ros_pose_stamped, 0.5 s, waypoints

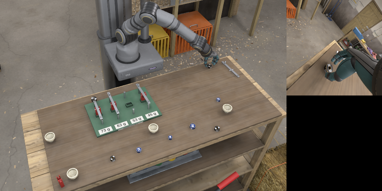R 311 418 36, 0 0 -100, -6 100 0, 37, tips 12 14 104, 20 64 105, 5 64 105. Base. Camera 1423 -440 1160, -65 26 -72, 37 93 -1
pose: {position: {x: 0.3105, y: 0.4179, z: 0.0360}, orientation: {x: -0.030, y: 1.000, z: 0.002, w: 0.001}}
gripper: {position: 0.0372}
thumb: {thumb_x: 0.0123, thumb_y: 0.0143, thumb_z: 0.1043}
index: {index_x: 0.0200, index_y: 0.0640, index_z: 0.1051}
middle: {middle_x: 0.0052, middle_y: 0.0642, middle_z: 0.1050}
base: {forward: 0.0000, left: 0.0000, turn_left: 0.000}

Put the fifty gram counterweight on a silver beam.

pose: {position: {x: 0.3099, y: 0.4180, z: 0.0252}, orientation: {x: -0.030, y: 1.000, z: -0.001, w: -0.001}}
gripper: {position: 0.0375}
thumb: {thumb_x: 0.0124, thumb_y: 0.0157, thumb_z: 0.1043}
index: {index_x: 0.0199, index_y: 0.0635, index_z: 0.1051}
middle: {middle_x: 0.0052, middle_y: 0.0632, middle_z: 0.1050}
base: {forward: 0.0000, left: -0.0001, turn_left: 0.000}
